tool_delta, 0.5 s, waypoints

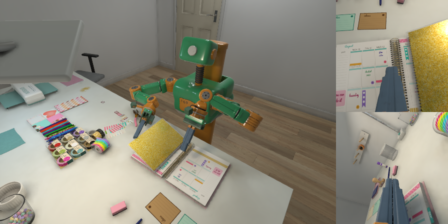R -142 541 586, -27 16 -95, -31 92 25, 0. L 64 543 516, -37 81 -45, -78 -1 62, 0. Camera 1375, 0 58 82, 100 0 0

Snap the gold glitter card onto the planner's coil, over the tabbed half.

R484504505500498500501 L500500500500500500500
